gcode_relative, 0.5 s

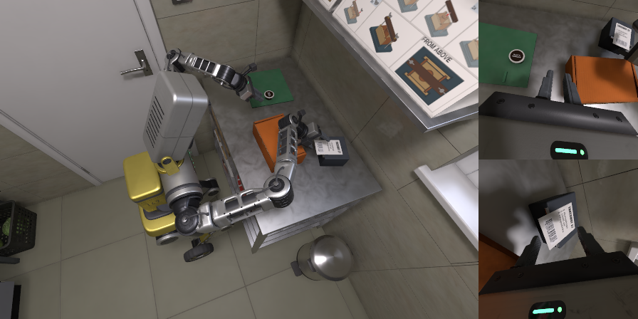R 647 -80 112, 71 -29 -64, 60 -24 76, 72. L 491 203 178, 70 -16 -70, -22 -98 0, 20. Base. Camera 129 -431 933, 18 43 -88, 93 -38 0

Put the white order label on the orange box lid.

T1 G91 G1 X16.6 Y-6.6 Z-14.8
